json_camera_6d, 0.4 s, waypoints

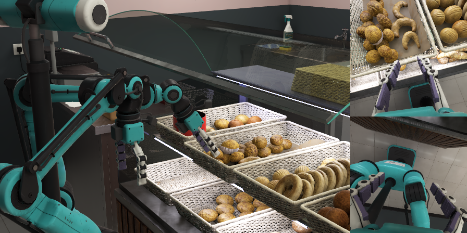R -120 166 1459, 3 96 28, 49 23 -84, 116. L 118 110 1784, 52 74 43, 42 21 -88, 49. Camera 725, -2 -96 -28
{"right": {"position": [-0.120, 0.166, 1.459], "rotation": [0.872, -0.160, 0.463, 0.489, 0.234, -0.841], "gripper": 0.116}, "left": {"position": [0.118, 0.110, 1.784], "rotation": [0.743, -0.638, 0.203, 0.424, 0.214, -0.880], "gripper": 0.049}}

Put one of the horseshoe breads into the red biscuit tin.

{"right": {"position": [-0.120, 0.166, 1.459], "rotation": [0.872, -0.158, 0.463, 0.489, 0.235, -0.840], "gripper": 0.116}, "left": {"position": [0.268, 0.087, 1.854], "rotation": [0.755, -0.625, 0.201, 0.422, 0.227, -0.878], "gripper": 0.049}}
